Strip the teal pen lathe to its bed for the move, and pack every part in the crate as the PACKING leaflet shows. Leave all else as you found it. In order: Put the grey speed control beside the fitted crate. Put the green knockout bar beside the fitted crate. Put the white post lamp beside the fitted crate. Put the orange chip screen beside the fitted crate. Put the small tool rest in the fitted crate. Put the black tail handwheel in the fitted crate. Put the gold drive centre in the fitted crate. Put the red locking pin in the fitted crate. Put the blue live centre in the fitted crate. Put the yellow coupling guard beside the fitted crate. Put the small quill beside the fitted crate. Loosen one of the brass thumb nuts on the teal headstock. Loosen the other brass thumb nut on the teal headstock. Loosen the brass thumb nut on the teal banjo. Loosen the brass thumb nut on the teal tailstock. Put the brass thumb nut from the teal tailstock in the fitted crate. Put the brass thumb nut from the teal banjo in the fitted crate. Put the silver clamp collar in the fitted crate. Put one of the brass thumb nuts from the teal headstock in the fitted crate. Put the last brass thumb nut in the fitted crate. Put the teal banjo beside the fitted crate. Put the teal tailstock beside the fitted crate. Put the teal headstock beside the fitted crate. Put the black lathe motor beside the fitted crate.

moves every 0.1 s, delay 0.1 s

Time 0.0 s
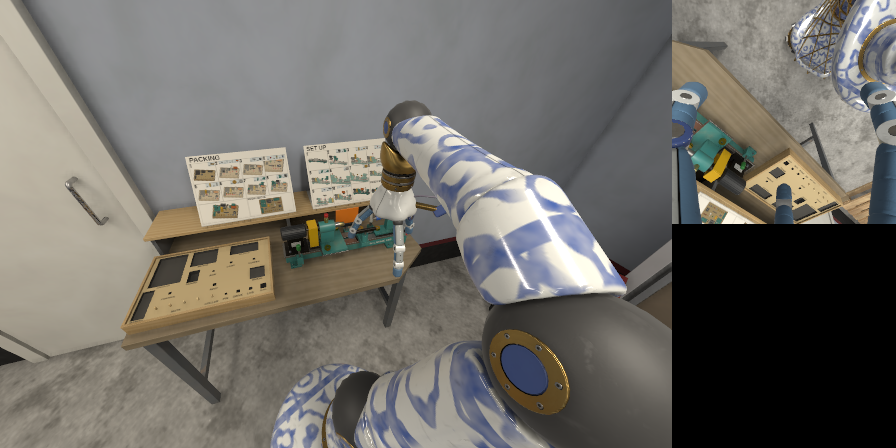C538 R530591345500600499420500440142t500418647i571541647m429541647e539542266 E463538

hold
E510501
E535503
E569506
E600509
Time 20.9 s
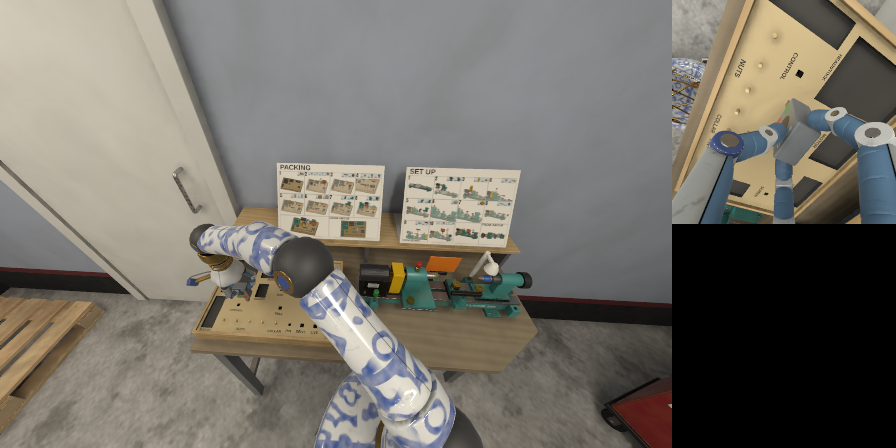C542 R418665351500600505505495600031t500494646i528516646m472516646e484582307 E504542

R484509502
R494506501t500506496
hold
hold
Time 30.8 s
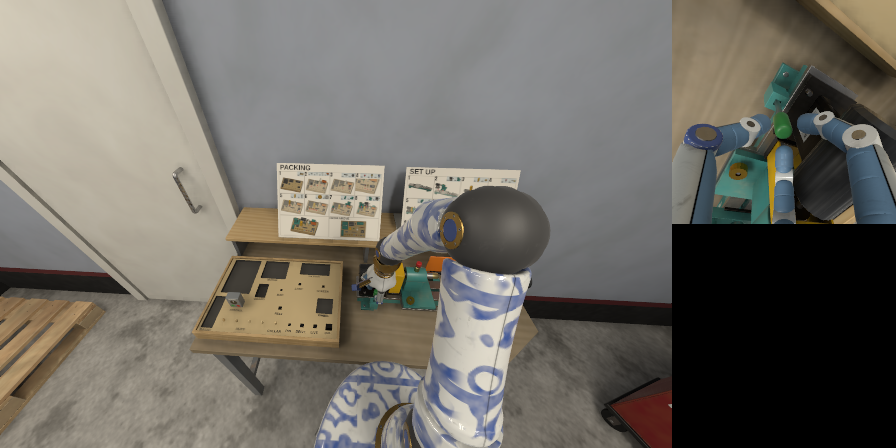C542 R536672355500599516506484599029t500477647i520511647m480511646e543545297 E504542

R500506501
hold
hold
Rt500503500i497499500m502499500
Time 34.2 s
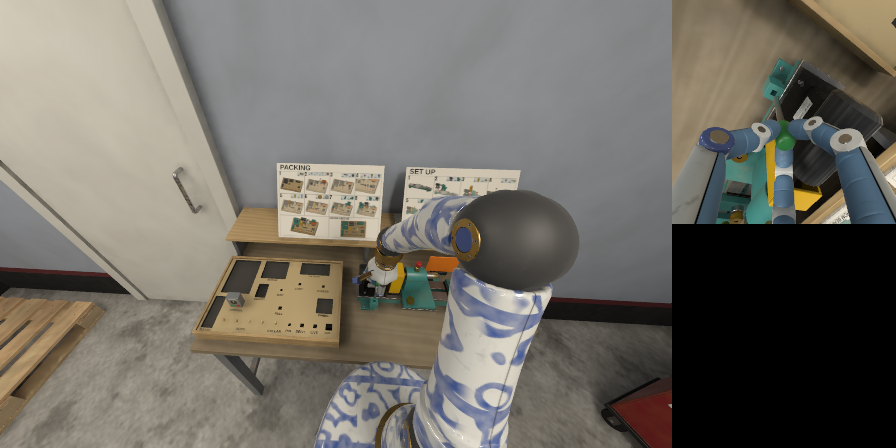C542 R536664355500599516506484599010t500488645i511507646m487507646e543542290 E504542

R491482502500496500500t500520488i473485479m527484480
R475486504500493499500t500517490i476487483m524486483
R459495506500490499500t500515491i479488485m522487485
R450501509500489500500t500514493i480489487m520488487
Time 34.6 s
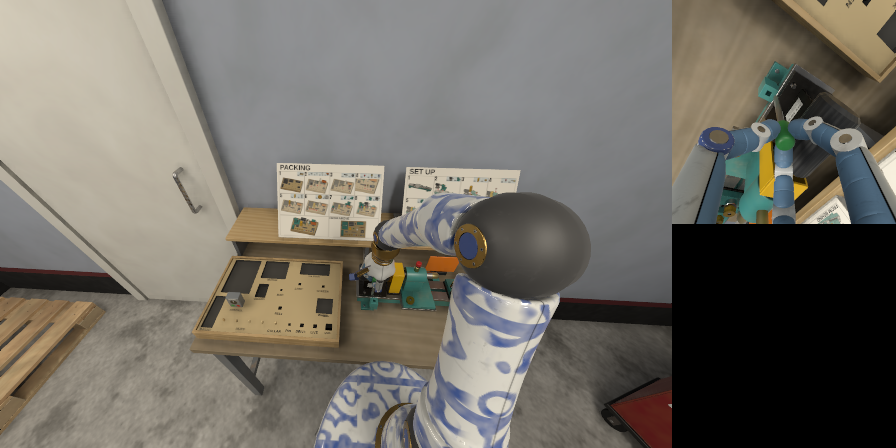C542 R528659357500599516498484599011t500487646i511507646m487507646e540541289 E504542

R449504508499489501500t500514493i481491488m519489488
R449505508499489501500t500513494i482491489m518490489
R449505508500488500500i483492489
R448504508500488500500t500513494i483492490m517491490
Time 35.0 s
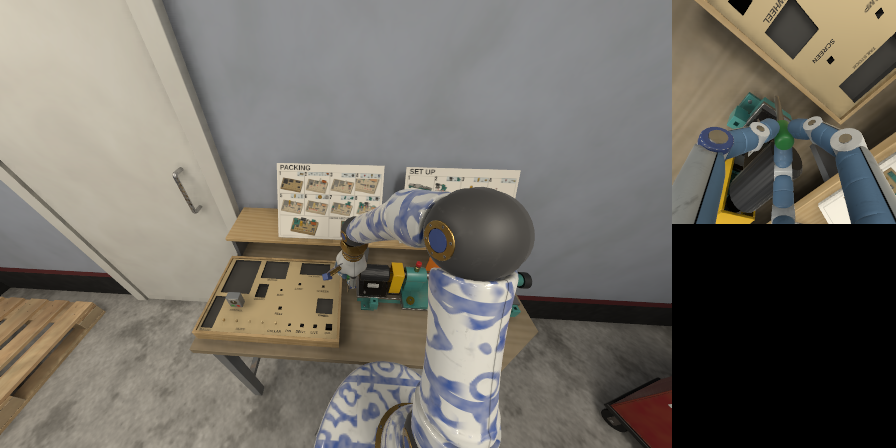C542 R510660360498599515484485598012t500486646i511506646m486507646e536544294 E504542

R448504508500488501500i484492490
R449505509500489501500t500512494
R449505509500489500500
R449504508500489500500
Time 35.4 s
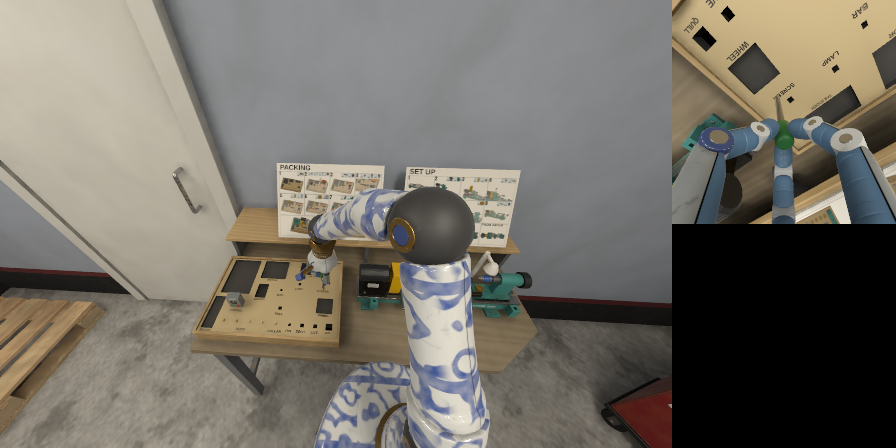C542 R485662364495599514465486593012t500486646i511507646m487507646e526552305 E504542

R449504508501488501500
R449505508501488501500e480521519
R450505508500489501500m516491491
R455504508500490501500
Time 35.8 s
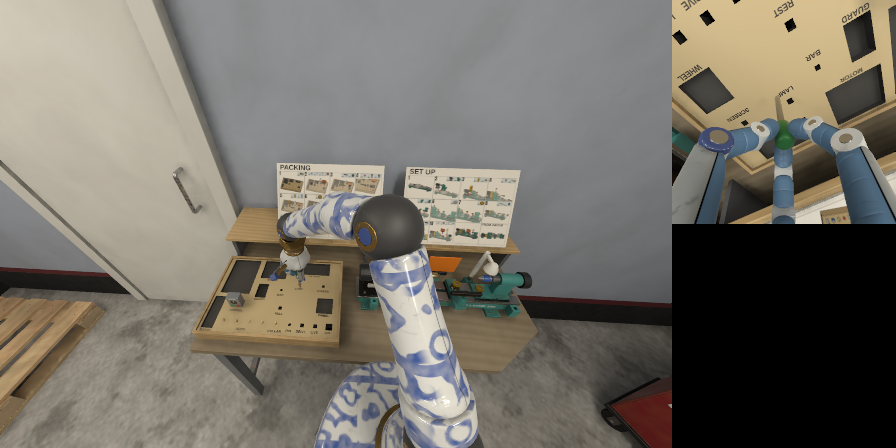C542 R463665367493599512450486585012t500486646i511507646m487507646e516561313 E504542

R462505507500491501500
R475508504501494500500
R487510502
R496507501
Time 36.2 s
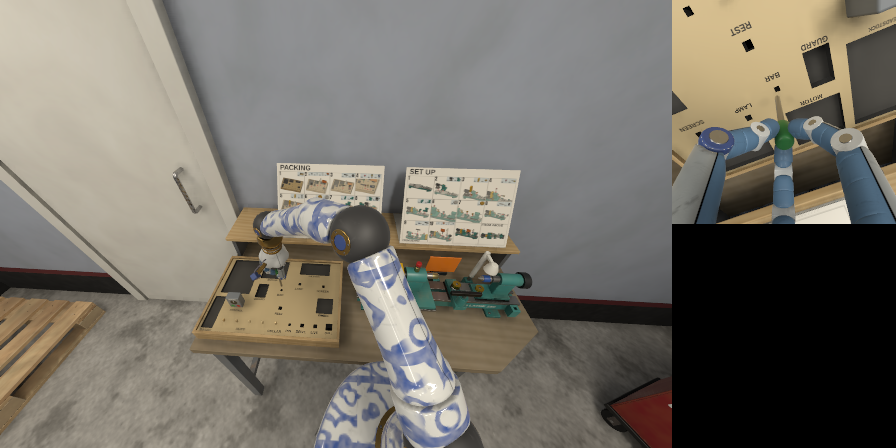C542 R450667369492599511441486580012t500486646i511507646m486507646e510567316 E504542

R500503500500500501500
Rt499512494i484493491
hold
hold
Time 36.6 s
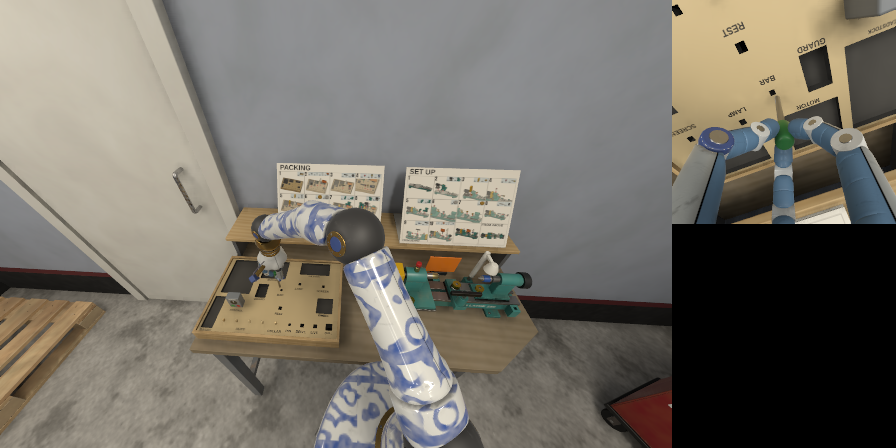C542 R448669370491599512441485579012t500486646i511507646m486507646e509568317 E504542

hold
R501503499499499499500
R502507497499499498500
hold
hold
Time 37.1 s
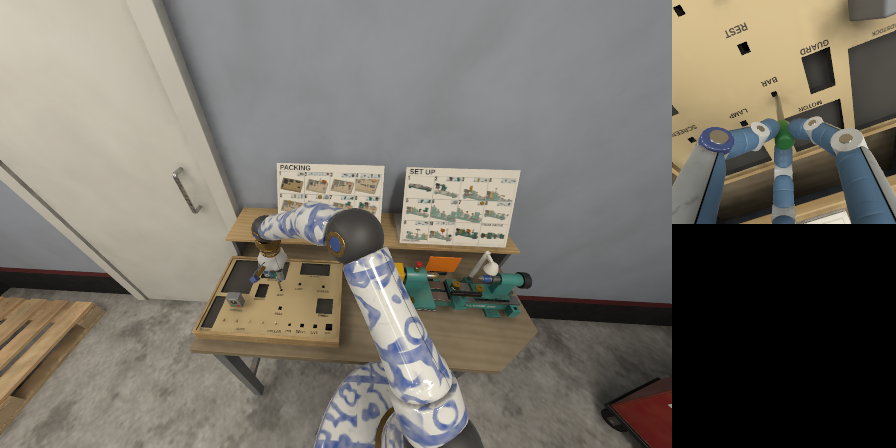C542 R449670369492599511440487579012t500486646i511507646m486507646e509569317 E504542

R500500500499500500500
R500500500
hold
hold
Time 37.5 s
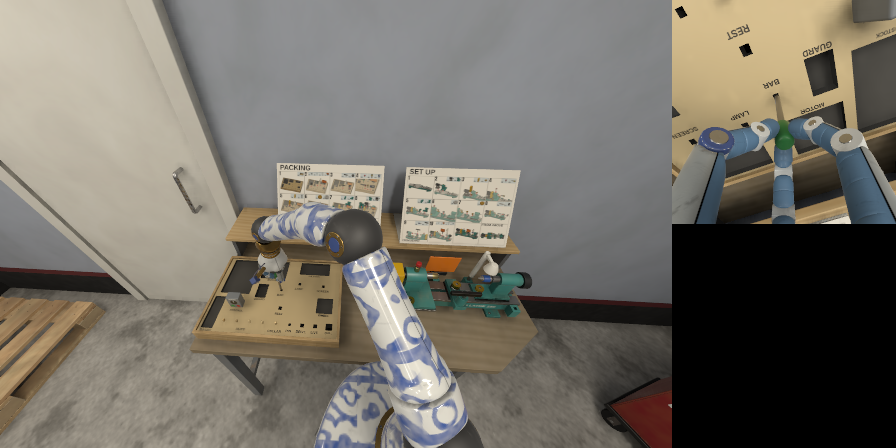C542 R449671369493599510440488579012t500486646i511507646m486507646e509570317 E504542

hold
R500501500
R500502500
R500504500
R500504500
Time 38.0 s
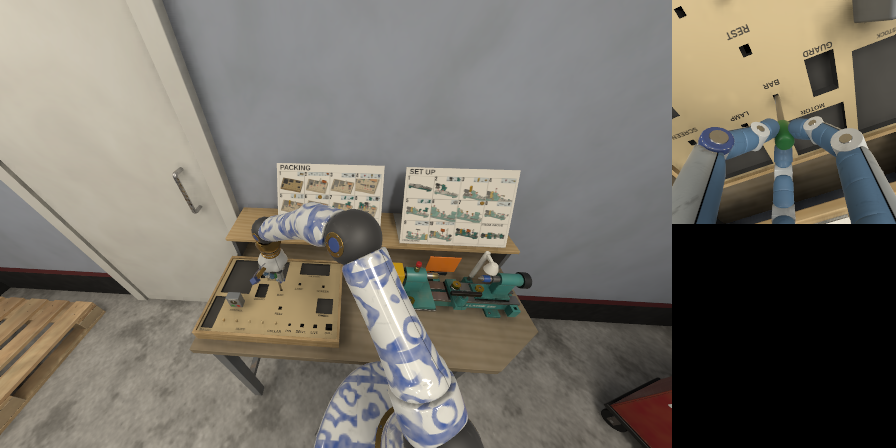C542 R449672369493599510440488579012t500486646i511507646m486507646e509570318 E504542

R501503500
R501502499
hold
hold
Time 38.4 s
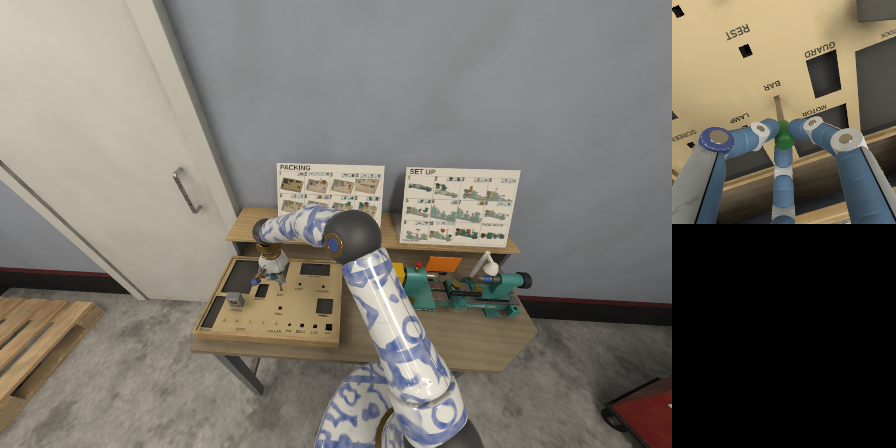C542 R449673369493599510440488579012t500486646i511507646m486507646e508570318 E504542

hold
R500507500
R500514500
R500517500
R500515500
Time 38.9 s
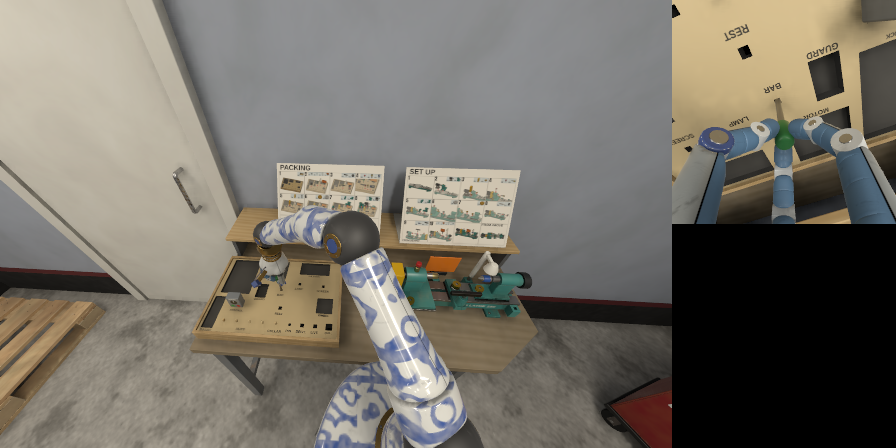C542 R449676369493599510440488579012t500486646i511507646m486507646e508572319 E504542

R500509500
hold
hold
hold
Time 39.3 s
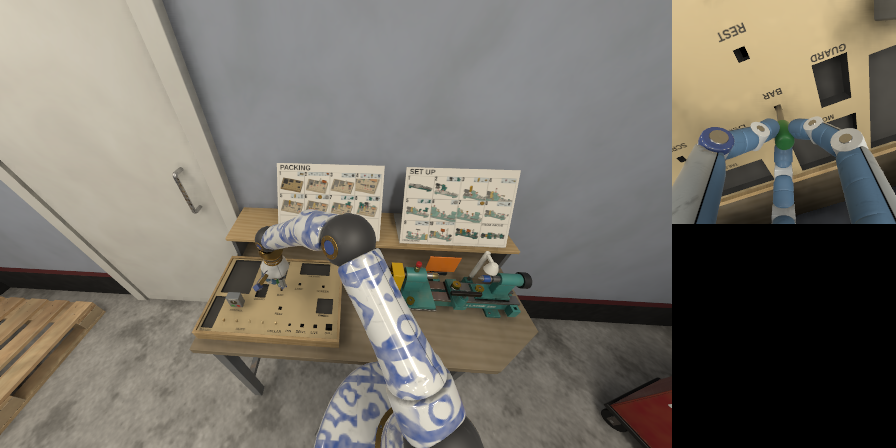C542 R449680369493599510440488579012t500486646i511507646m486507646e507574320 E504542

Rt499506497i492496496m509496496
Rt500499500i499500500m501500500
Ri501500500m499500500
Rt500499500i501501500m499500500
Rt500498499i501501499m499501499
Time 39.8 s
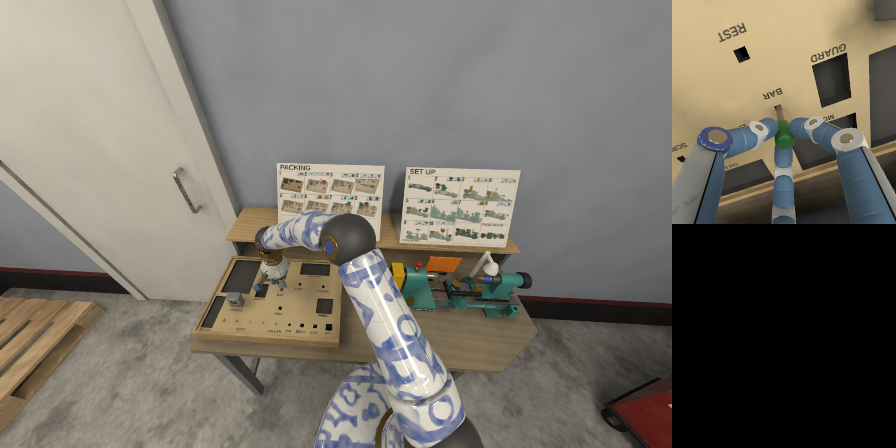C542 R449680369493599510440488579016t500485647i513507647m485508647e507574320 E504542

Rt500497499i502501499m498501499
Rt500493500i506504500m494504500
Rm496503500
hold
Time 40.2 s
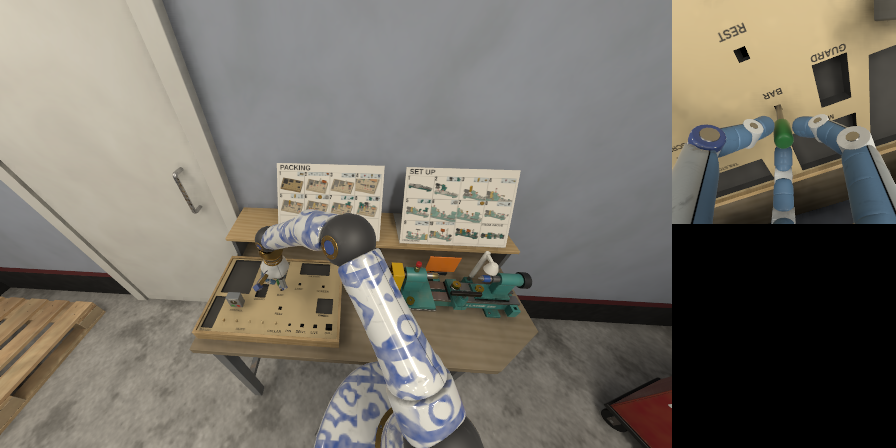C542 R449680369493599510440488579027t500478646i518511647m480511646e507574320 E504542

Ri502501500
hold
hold
hold
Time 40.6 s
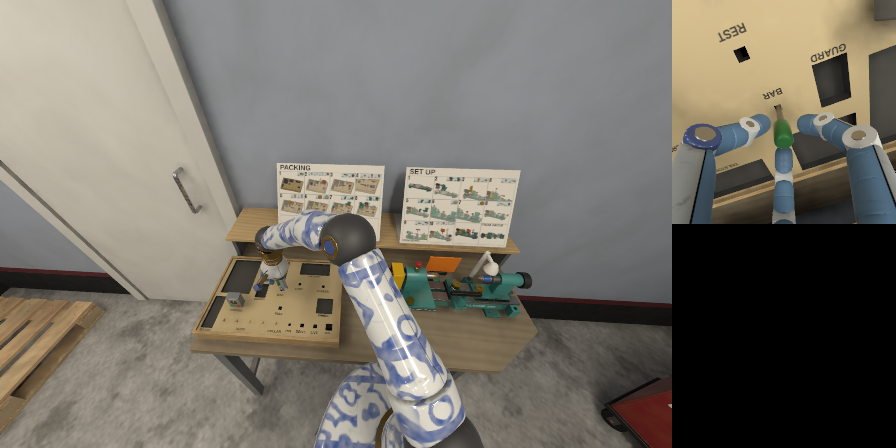C542 R449680369493599510440488579029t500477646i519512647m480511646e507574320 E504542

hold
hold
hold
R501488499
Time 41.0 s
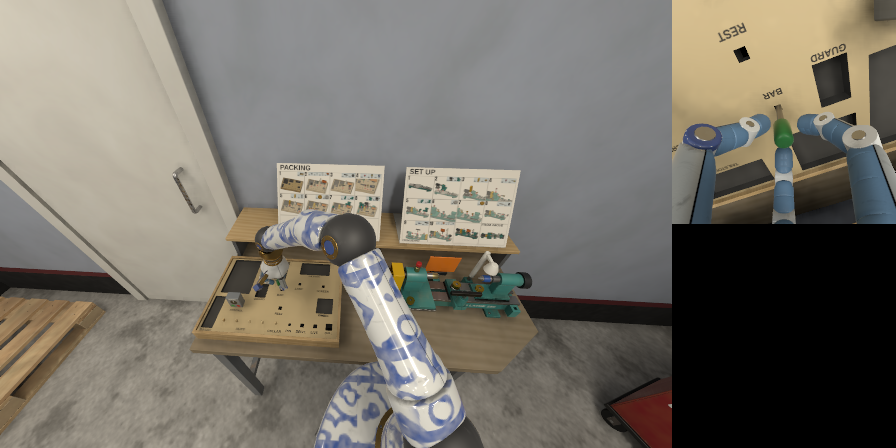C542 R449680369493599510440488579030t500477646i519512647m480511646e507574320 E504542

R503475498
R511465498500504500500
R521464499499508500500
R536473501499512501500t500504499i495497498m504498498
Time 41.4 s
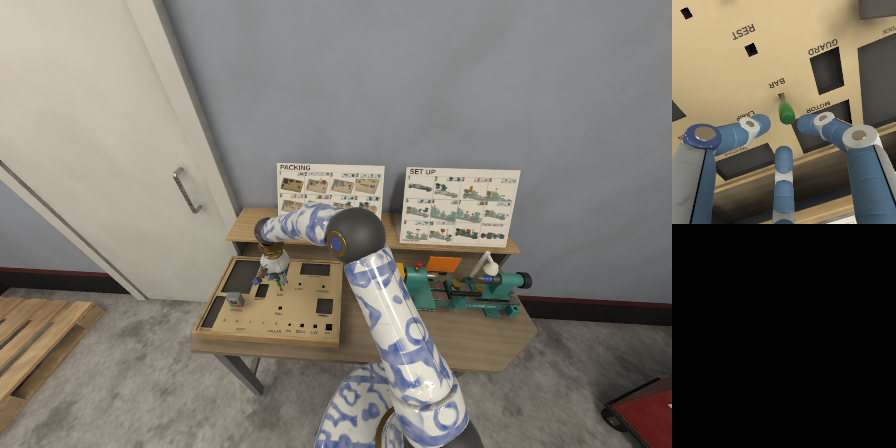C542 R454668368493599510444488582030t500477646i519512647m480511646e512566315 E504542

R549483503498514501500t500501500i500499500m501500500
R555489504498515500500t500504499i495497498m505497499
R556490503498515500500t500499501i502501501m499501501
R556490503498515500500
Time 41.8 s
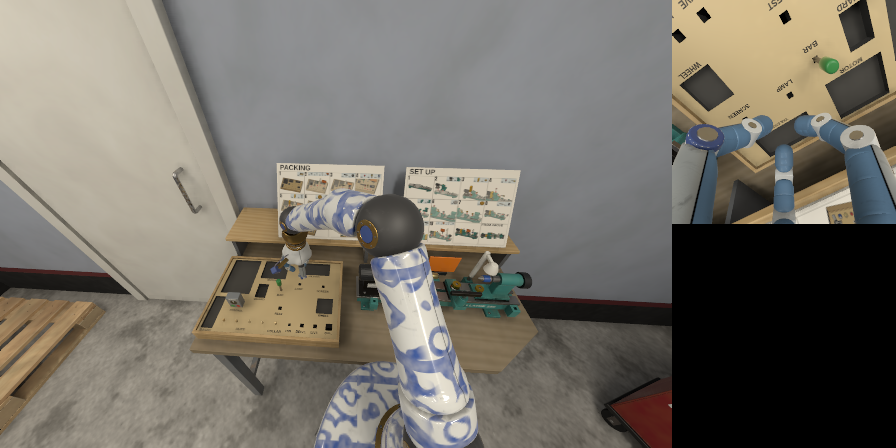C542 R475662369494599510464489592023t500480646i516509645m483510646e524556310 E504542

R557489503498515501500
R557489503498515500500t500499500
R556490503498515500500
R556490503498515500500
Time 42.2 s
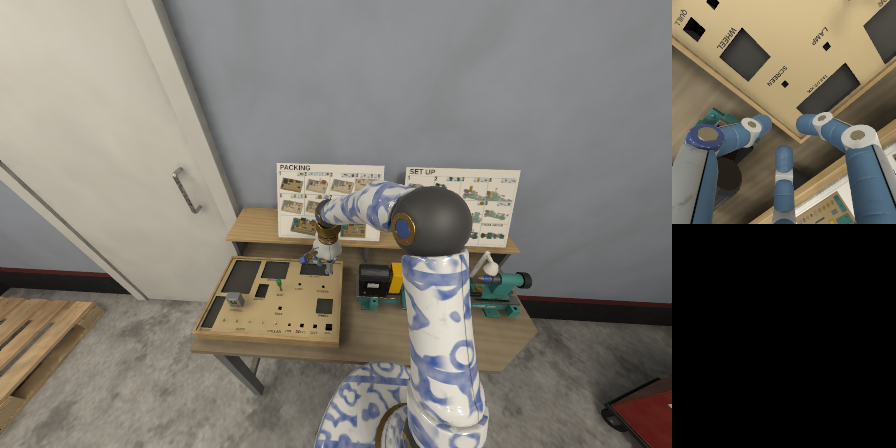C542 R497658371494599509482490598027t500478647i519511647m481511646e532551306 E504542

R556490503498515500500
R556489503498516500500
R556489503498515500500
R556489503498515500500
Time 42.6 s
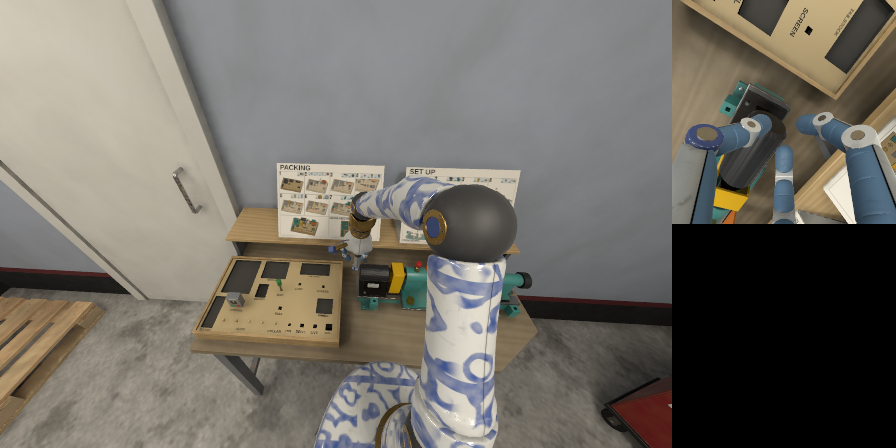C542 R520653372495600508505493600028t500478647i519511647m481511646e540548301 E504542

R556490503499515500500
R556490503499515500500
R556489503498515500500
R557489504498516500500e518502500
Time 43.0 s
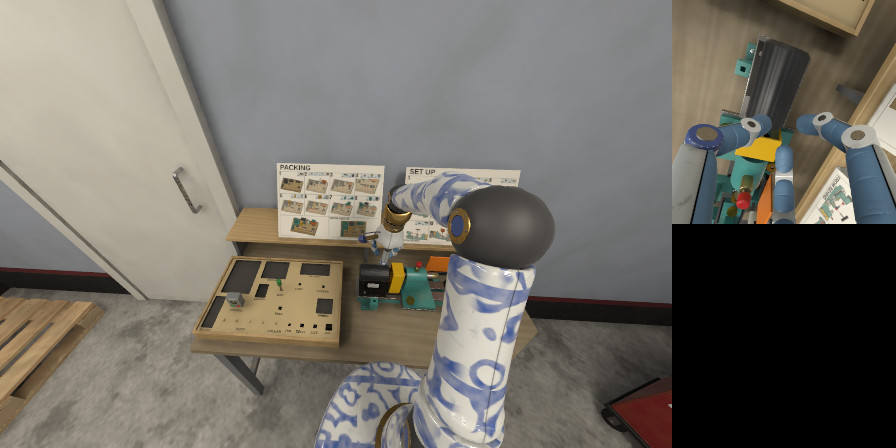C542 R547648373496600506530495595028t500478647i519511647m481511646e548546298 E504542

R556490504499516499500
R556490503499515499500
R555489502499515500500
R556490503499515500500
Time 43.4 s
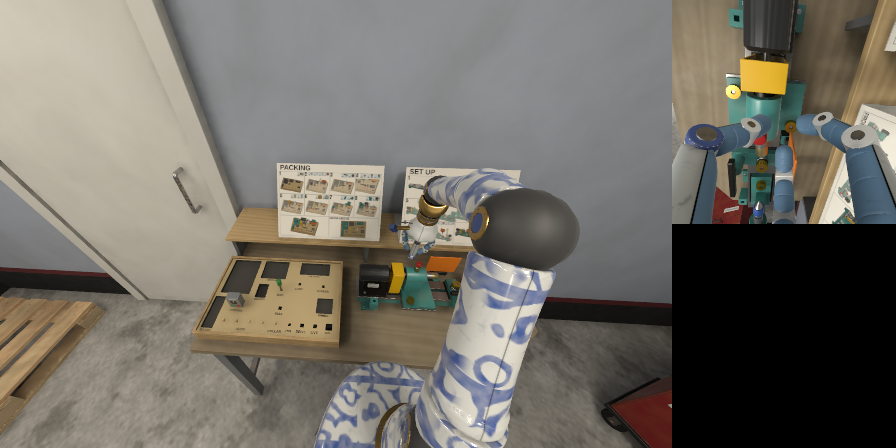C542 R568644375497600505548497588028t500478647i519511647m481511646e554547299 E504542

R556490503499515499500
R556490503499515499500
R556489503499516499500
R556490503499516500500
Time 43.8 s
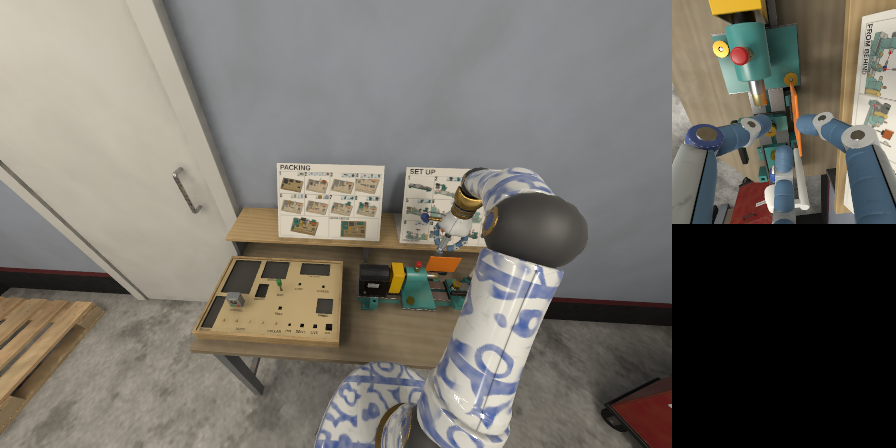C542 R595639376498600504569498572028t500478647i519511647m481511646e563552303 E504542

R556490503500515500500
R556490502500515499500
R554491502499515499500
R549498503499513499500
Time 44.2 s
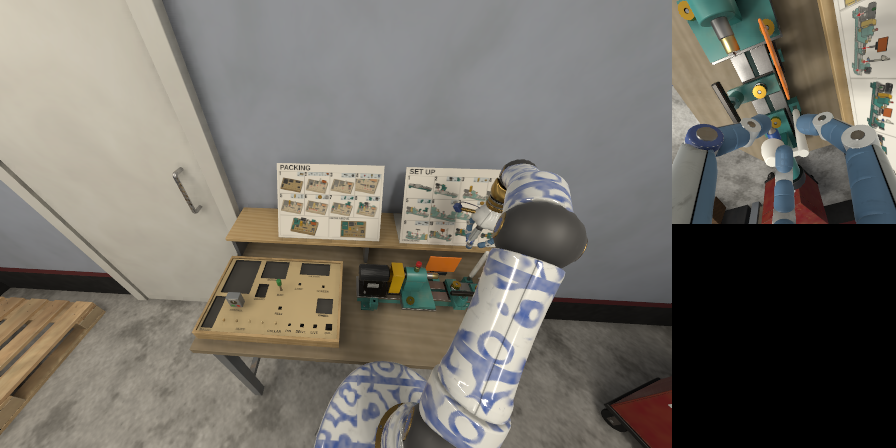C542 R619635377499600503583499555028t500478647i519511647m481511646e574561309 E504542

R542506503500511499500
R526512501500507499500
R511515501500503500500
R502510500
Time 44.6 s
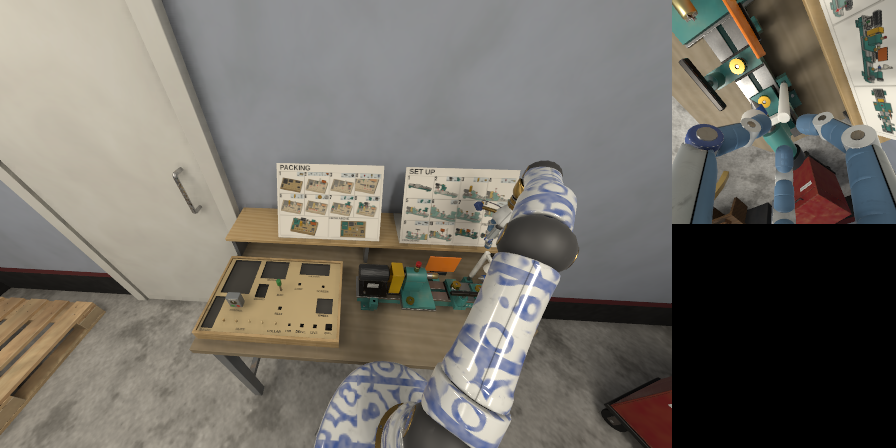C542 R630638378500600502589499546028t500478647i519511647m481511646e580569313 E504542

hold
hold
hold
R500507500501500499500
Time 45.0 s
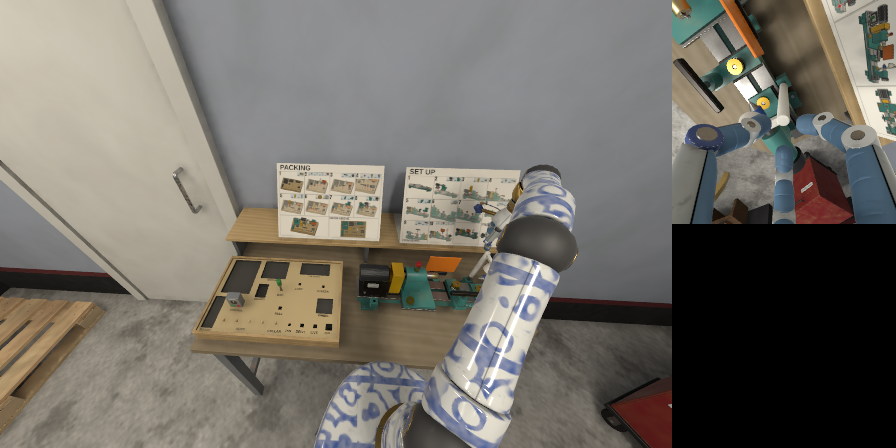C542 R631640378500600502589499546028t500478647i519511647m481511646e581569313 E504542

R501515500501501498500
R501518499
R500517500500500499500
R500514500
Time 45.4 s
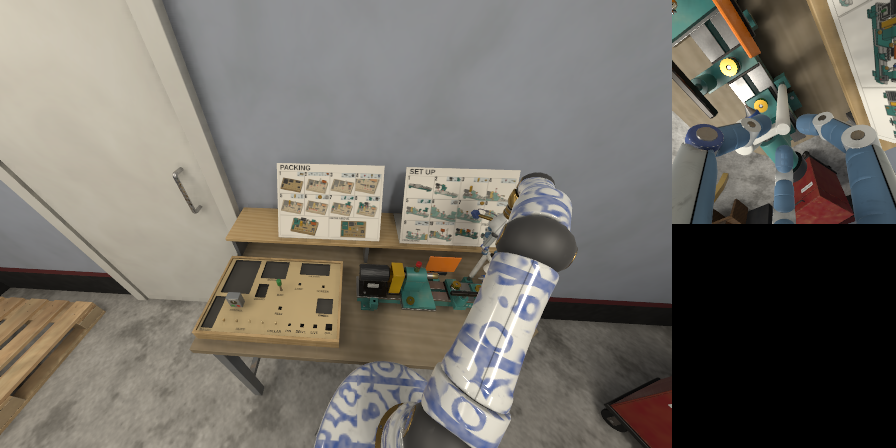C542 R631646378501600503589497545028t500478647i519511647m481511646e580569313 E504542

R500512500
R500507500
hold
hold
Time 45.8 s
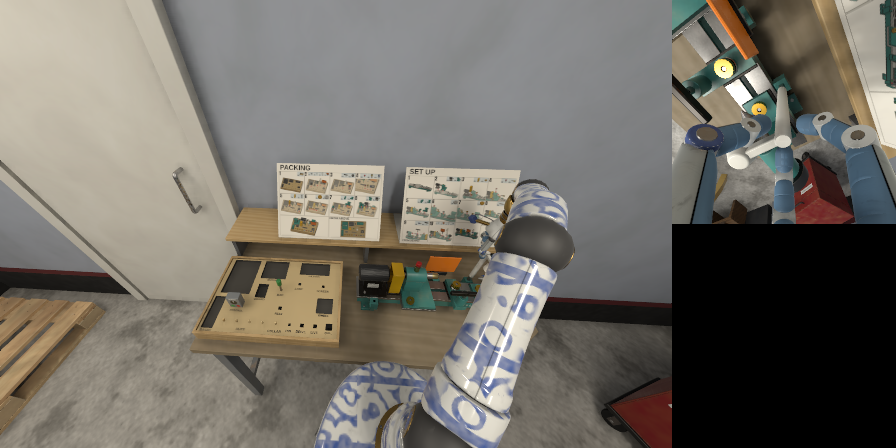C542 R631650378502600503589497545028t500478647i519511647m481511646e580570314 E504542

Rt500503500i498499500m502499500
Rt500505500i496498500m503498500
Rt500505500m504498500
Rt500505500i496497500m504498500
Rt500505500i496497500m504498500
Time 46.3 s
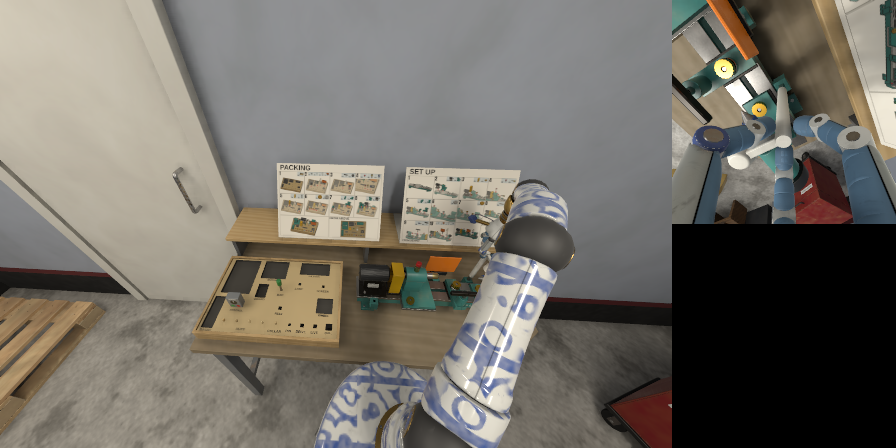C542 R631650378502600503589497545020t500483647i516509647m484510646e580570314 E504542

Rt500505500i496497500m504497500
Rt500503500i495498500m504497500
Rt500499500i495498500m499500500
Rt500512493i485492491m514491491
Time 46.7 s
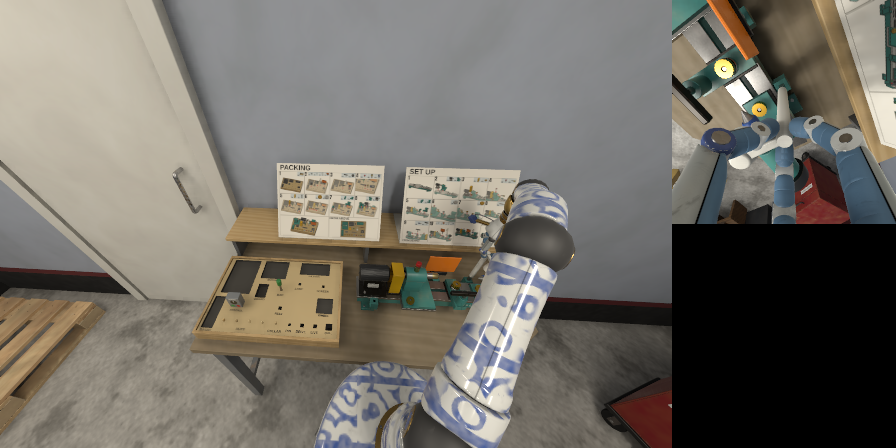C542 R631650378502600503589497545013t500486647i512507647m487508647e580570314 E504542

Rt500524485i473484478m528483478
Rt500526484i471484476m531482476
Rt500522487i475486480m528484480
R500499500
Rm527483479
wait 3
R500499500
hold
hold
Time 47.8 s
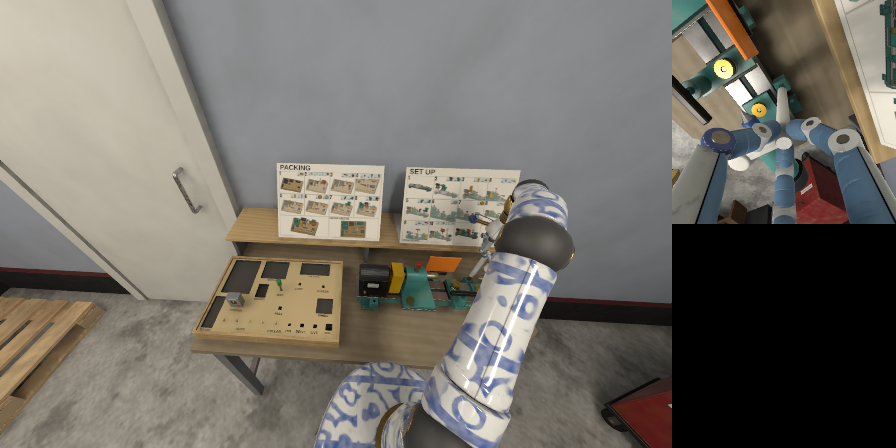C542 R631650378502600503589497545009t500489646i510505646m488508646e580570314 E504542

R500498500
R500497500
R500497500
R500496500m527482479
R500492499
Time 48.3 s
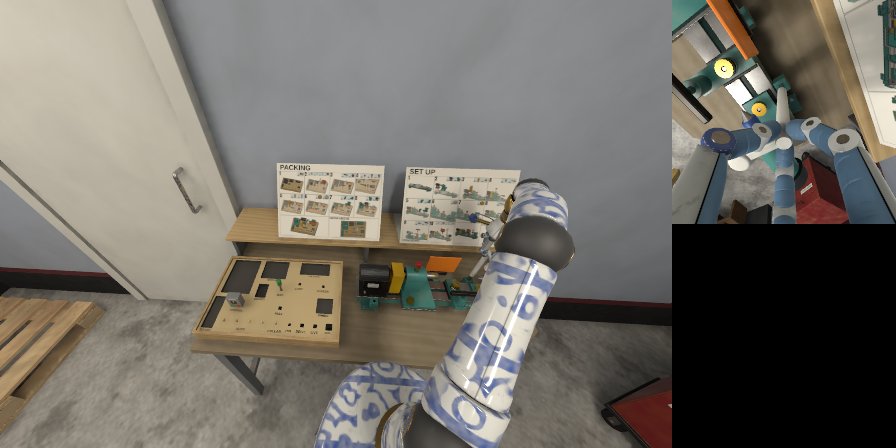C542 R631649378502600503589497545009t500489646i510505646m488508646e580570314 E504542

R499487499
R499480499
R500477499t499524485i472485476m530480475
R500480499t499527482i469483472m533478471
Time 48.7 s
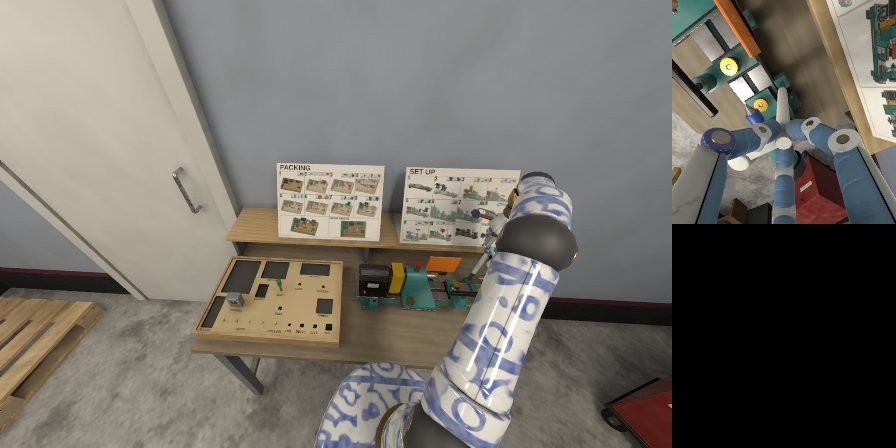C542 R631643377502600503589497545009t500488646i510505646m487508646e580569313 E504542

R500485500t499529480i466482468m536477467
R499491500t499529480i467482470
Rt499529480
Rt499529480
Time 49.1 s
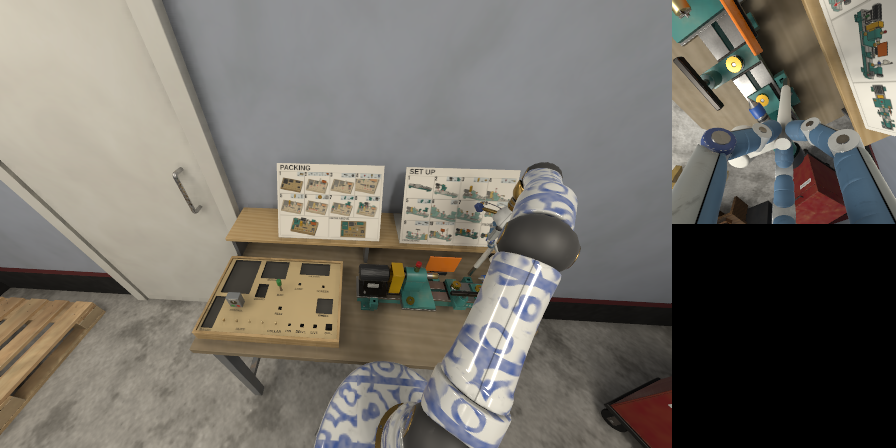C542 R631638377502600503589497545008t500489646i509505645m487508646e579567312 E504542

hold
hold
hold
R500488496
R500474493
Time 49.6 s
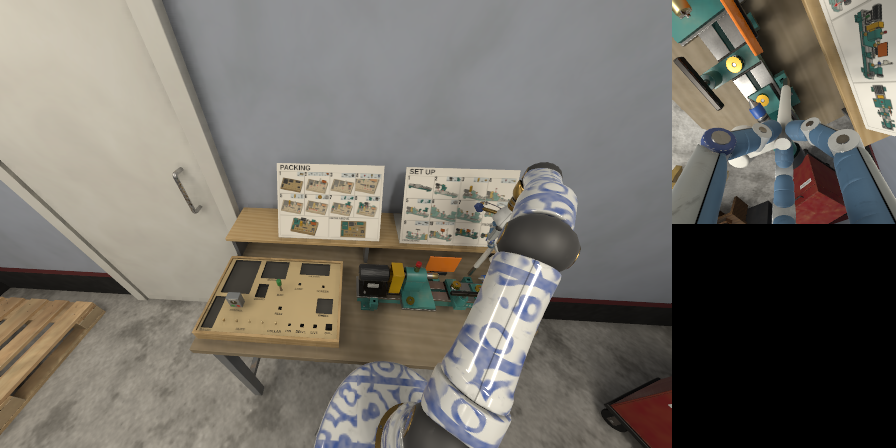C542 R631638377502600503589497545008t500489646i509505645m487508646e579567312 E504542

R499460488
R499452485
R499446484
R499444484499500500500
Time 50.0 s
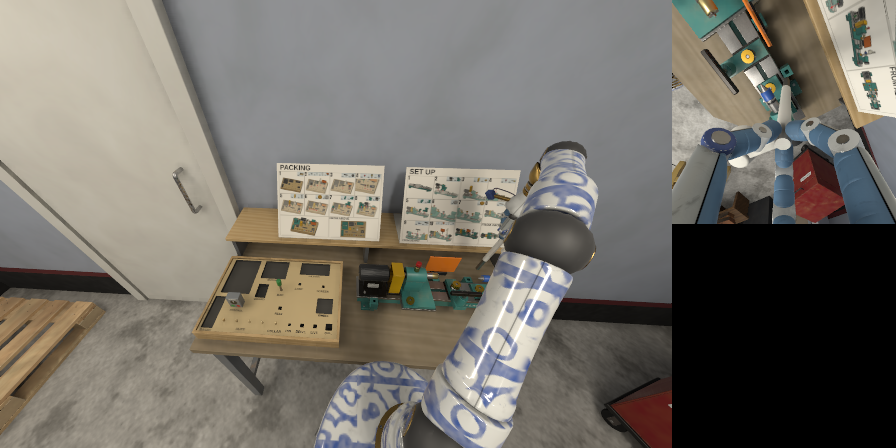C542 R631617371502600504589497545008t500489646i509505645m487508646e578561307 E504542

R496446484
R491447484t499529480m536477466
R479453486t499529480
R466461488498500500500t499529480
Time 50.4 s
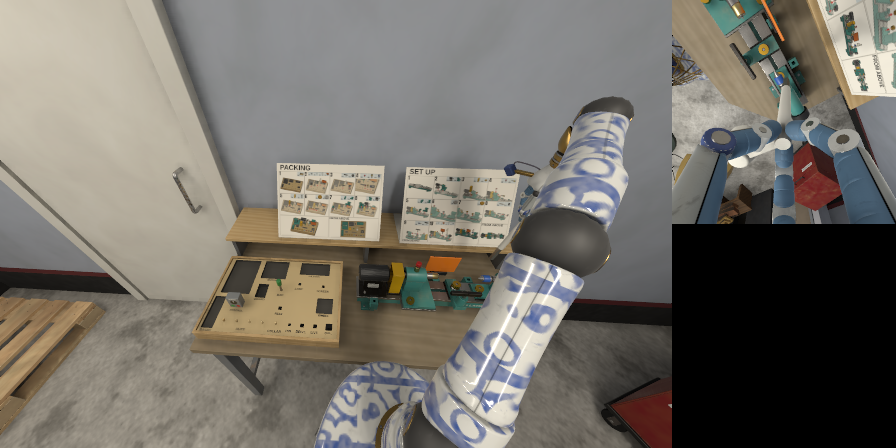C542 R628597366502600503589497545008t500489646i509505645m487508646e577559305 E504542

R454477492t499529480i468482470
R447491496498499501500t499529480
R444501499t498529480
R444506501t498529480i468482471
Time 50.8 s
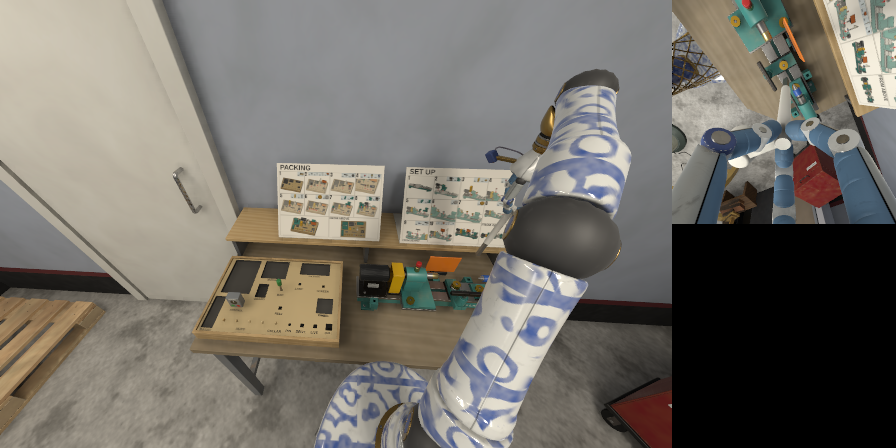C542 R605590363502600501589498546008t500489646i509505645m487508646e562547296 E504542

R444508502499500500500t498529480m536477465
R444509501t498529480
R444509501499500501500t498529480
R444508501t498529480
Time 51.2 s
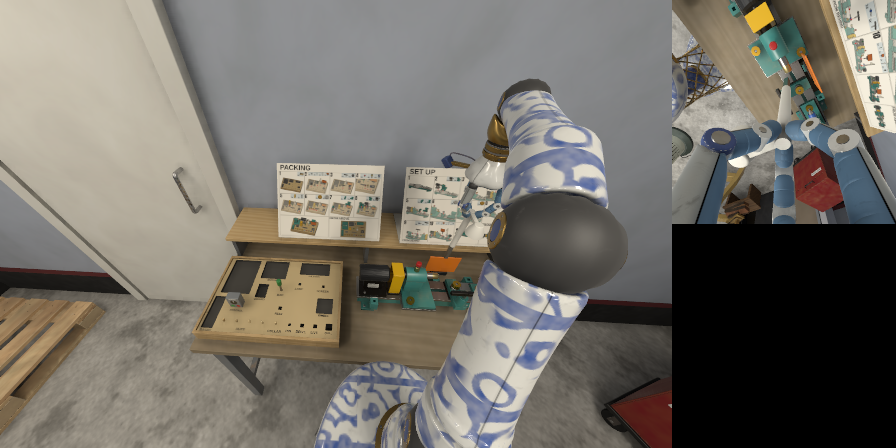C542 R584593363503600500589498546008t500489646i509505645m487508646e553543289 E504542

R444508502499499501500t498529480
R444508502t498529480
R445509502t498529480
R445509501499500501500t498529480
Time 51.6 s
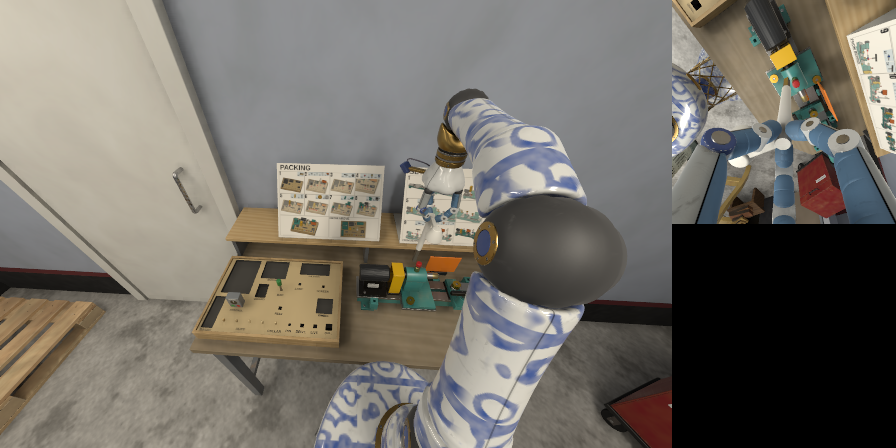C542 R560597364502600499588499547008t500489646i509505645m487508646e546540285 E504542

R444508501t498529480i469483472
R444508502499499501500t498529480m537476464
R444509501t498529480
R444509501499500501500t498529480
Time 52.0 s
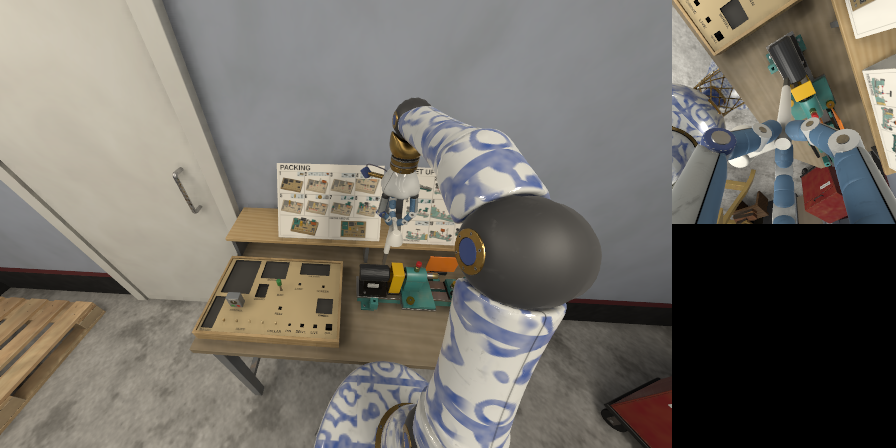C542 R537601365502600498588499547008t500489646i509505645m487508646e541540284 E504542

R445508501t498529479
R445509502499500500500t498529479e490506514
R445509501499499500500t498529480
R445509501499499501500t498529480m536477465
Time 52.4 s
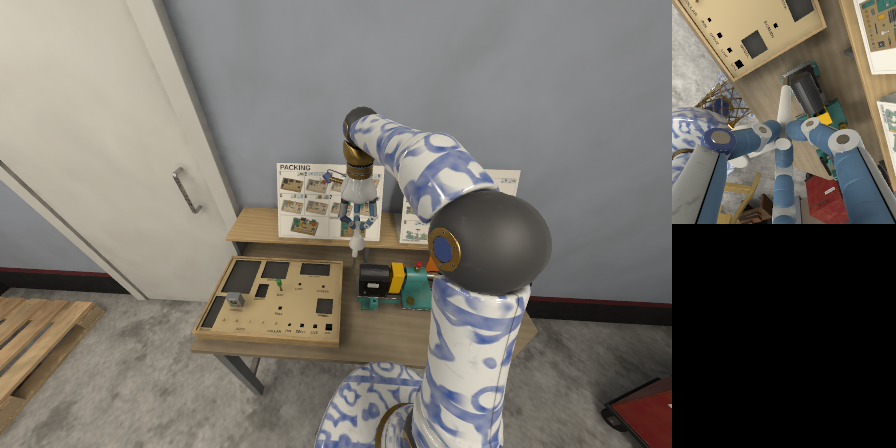C542 R513605365502600496588500547008t500489645i509505645m487508646e537542289 E504542

R444508501t498529480
R444509502499500501500t498529480i469483473
R445511502t498529480m537476464
R446514503499500501500t498529480
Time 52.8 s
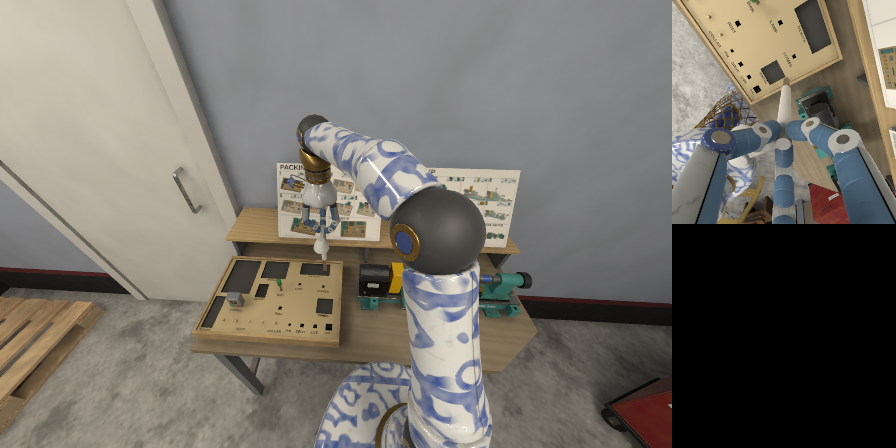C542 R489610366502600495588501548008t500489646i509505645m487508646e529546297 E504542

R451522506t498529480
R458531510t498529480m536477465
R469540514500499501500t498529480
R479546516t498529480i470483473m536476464
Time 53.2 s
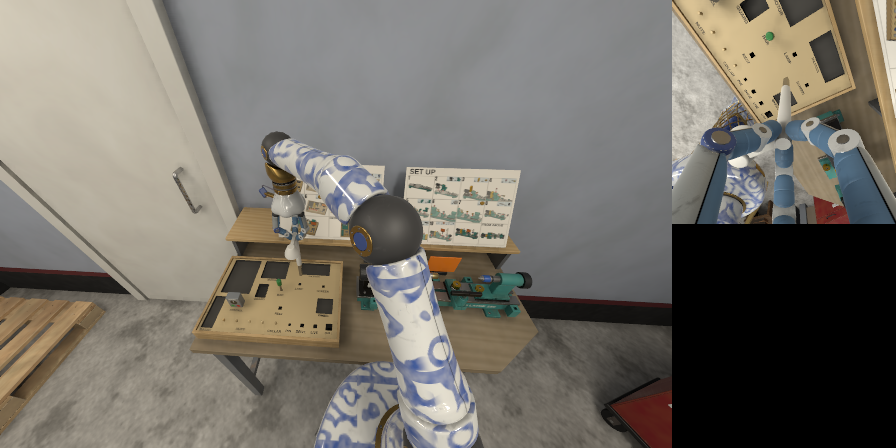C542 R469620368502600494588501548008t500489646i509505645m487508646e518555306 E504542

R491547517500500501500t498529480m537476464
R498543516t498529480
R502532512t498529480i470483474
R502521508t498529480
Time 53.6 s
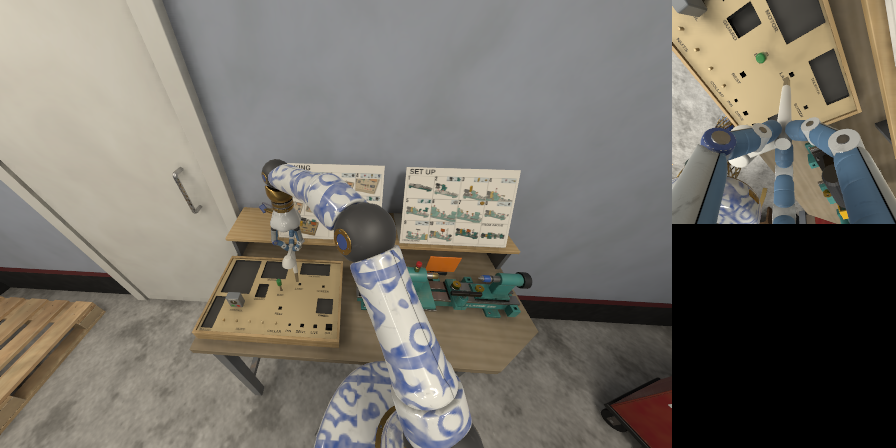C542 R465640375502600493588502548008t500489646i509505645m487508646e512564314 E504542

R501510504t498529480
Rt498529480
Rt498529480
Rt498529480
Rt497529480
